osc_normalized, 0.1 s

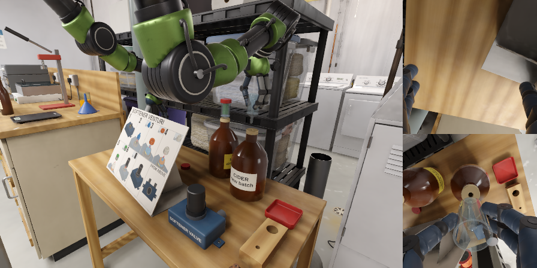R 542 -278 337, 0 0 -100, -50 -87 0, 29, tips 0 -22 144, 12 23 146, -12 23 146. L 600 221 183, 0 0 -100, -100 0 0, 126, tips 0 75 145, 12 -74 147, -12 -74 147. Base. Camera -103 -492 453, 80 51 -32, 54 -84 1

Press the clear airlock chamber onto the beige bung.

[0.004, -0.002, -0.025, -0.015, 0.001, 0.000, 0.78, 0.000, 0.000, 0.000, 0.000, 0.000, 0.000, 0.000, 0.000, 0.000, 0.000, 0.000, 0.000, 0.000, 0.000, 0.000, -1.00, 0.000, 0.000, 0.000, 0.000, 0.000, 0.000, 0.000, 0.000, 0.000, 0.000, 0.000, 0.000]
